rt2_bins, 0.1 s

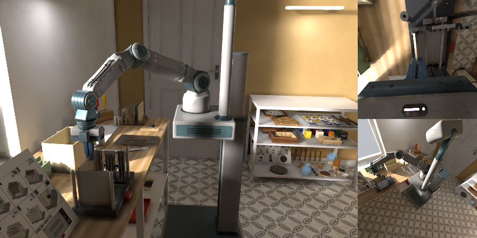R 467 515 168, -1 -1 -100, -100 1 1, 3. Base. Camera 74 1491 623, 5 -96 -29, -100 -6 1

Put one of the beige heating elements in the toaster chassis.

0 128 128 127 128 128 128 255 128 128 128
